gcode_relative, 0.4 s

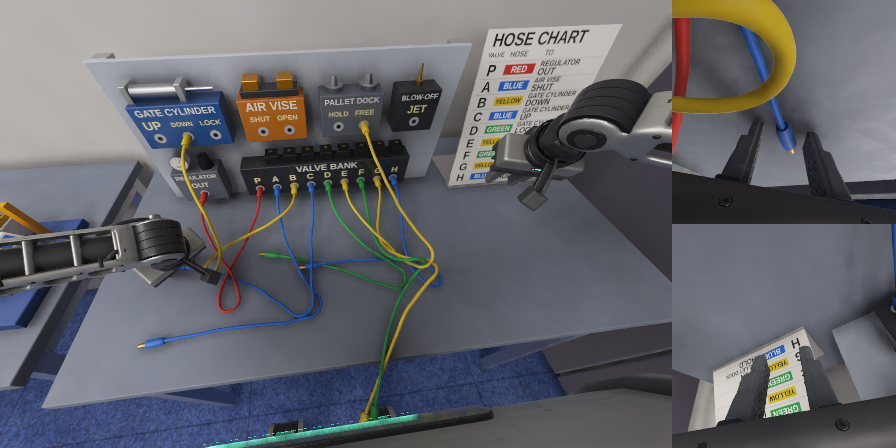R 449 -379 178, 47 -17 -87, 34 94 0, 30. L 429 304 16, 34 36 -86, -73 69 0, 39. Base. Head -7 52. Camera 115 -9 512, 61 -8 -79, -12 -99 0

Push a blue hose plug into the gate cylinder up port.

T2 G91 G1 X0.1 Y0.2 Z-0.5 A0.0 B0.0 C0.0 S0.4
